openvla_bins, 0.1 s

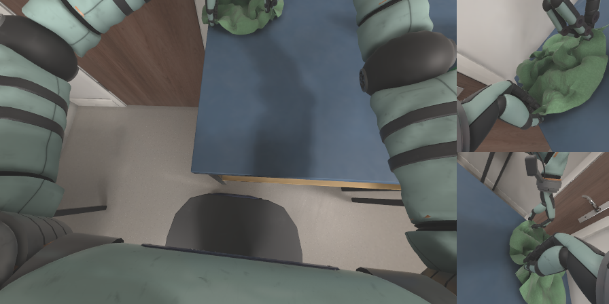R 107 -377 394, 3 26 97, -95 -29 11, 0, tips 12 37 104, 18 42 105, 3 36 103. L -43 -375 429, 4 26 96, -14 96 -26, 7, tips 13 -28 105, 17 -47 105, 4 -48 105. Base. Head 6 54. Camera 1148, -4 -26 -97

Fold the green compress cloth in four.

128 128 128 128 128 128 0 128 128 128 128 128 128 128 128 128 128 128 128 128 128 128 0 128 127 128 128 129 128 128 129 128 128 128 128 128 128
